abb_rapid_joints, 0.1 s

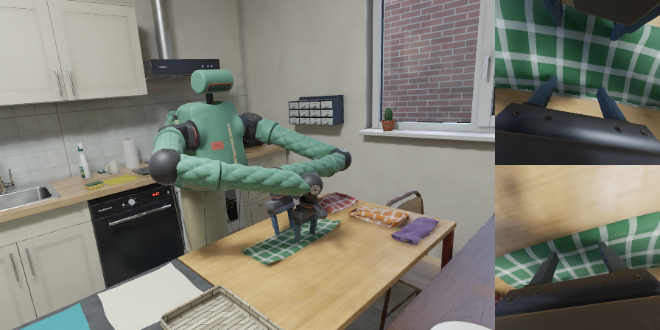R joints 89 32 -105 98 -84 79 65, 750 -72 160, -18 0 -98, -1 -100 0, 76. L joints 69 23 -84 113 61 -95 87, 649 -78 160, 18 0 -98, 0 -100 0, 76. Torso joints 696. Base. Camera 1498 -898 707, -77 60 -23, 63 78 -8
T_ROB_R: MoveAbsJ [89.4,32.0,-104.6,98.1,-83.8,79.2,64.9], vmax, fine, tool0;
T_ROB_R: g_MoveTo 76.4;
T_ROB_L: MoveAbsJ [69.3,23.0,-84.1,113.2,60.7,-94.8,87.3], vmax, fine, tool0;
T_ROB_L: g_MoveTo 76.2;
Set_torso [696.4];
Set_base [0.0,0.0,0.0];

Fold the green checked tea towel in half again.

T_ROB_R: MoveAbsJ [89.0,31.9,-104.8,97.8,-84.2,78.8,64.8], vmax, fine, tool0;
T_ROB_L: MoveAbsJ [68.9,23.0,-84.4,113.0,60.1,-94.5,87.2], vmax, fine, tool0;
